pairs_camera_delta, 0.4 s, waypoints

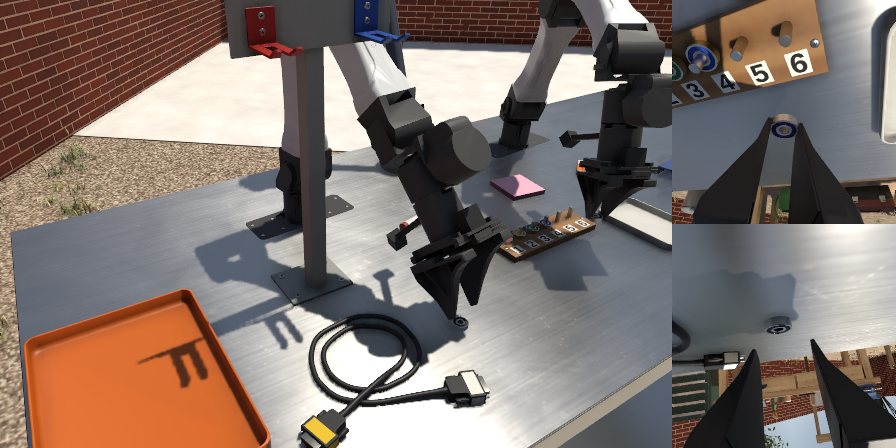R 165 107 678, 42 90 -8, 78 -32 53, 42. L 431 -20 843, 0 97 22, 100 0 0, 21. Camera 1276, 0 -85 -52

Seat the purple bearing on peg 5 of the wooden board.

R: position x=+0 y=+0 z=+0 rotation rx=+0.0 ry=-0.1 rz=+0.0 | L: position x=-37 y=-32 z=+33 rotation rx=-6.7 ry=+4.5 rz=+2.6 grip=-10
